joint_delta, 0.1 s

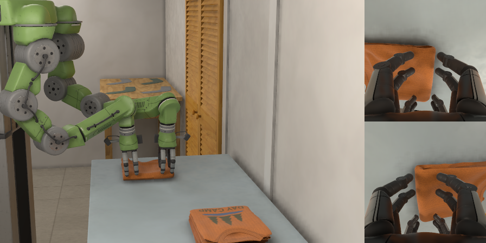R joints -40 -27 53 84 139 129 76, 346 55 825, 5 15 -99, -17 97 14, 44, tips 19 -30 147, 18 30 147, -18 29 147, -18 -30 147. L joints -19 -12 68 45 128 131 -110, 480 78 825, -4 8 -100, 17 -98 -9, 43, tips 19 30 147, 18 -30 147, -18 -29 146, -18 30 147. Torso joints 698. Base. Camera 581 -1880 1425, -2 98 -21, 100 2 0

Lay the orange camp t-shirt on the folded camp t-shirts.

R503507474500520468516501t500500500i500500500m500500500r500500500 L498506472507518473520501t500500500i500500500m500500500r500500500 B500500500
